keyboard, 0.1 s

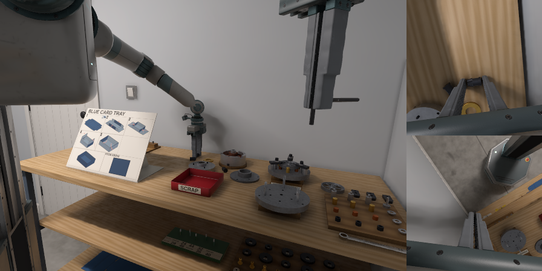R 155 19 318, 0 100 0, -42 0 91, 4. L -31 373 1213, 0 100 0, 46 0 89, 40. Base. Camera 390, 0 21 98, 100 -1 0

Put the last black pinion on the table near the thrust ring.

R> x4
